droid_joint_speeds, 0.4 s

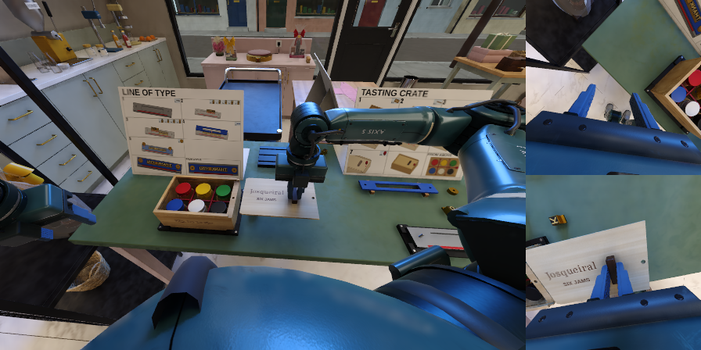R joints 86 57 -88 127 -93 91 94, 356 -202 102, 0 -1 -100, -39 -92 1, 13. L joints 67 72 -59 131 -106 94 65, 397 292 149, 31 6 -95, 17 -99 0, 62. Torso joints 407. Base. Head -19 46. Camera 106 -26 476, 66 -23 -72, -32 -95 0

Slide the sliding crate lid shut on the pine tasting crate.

[0.00, -0.14, 0.01, -0.05, -0.02, 0.01, 0.09, 1.00, 0.00, 0.00, 0.00, 0.00, 0.00, 0.00, 0.00, 0.44, 0.000, 0.000, 0.000, 0.000, 0.00, 0.00]
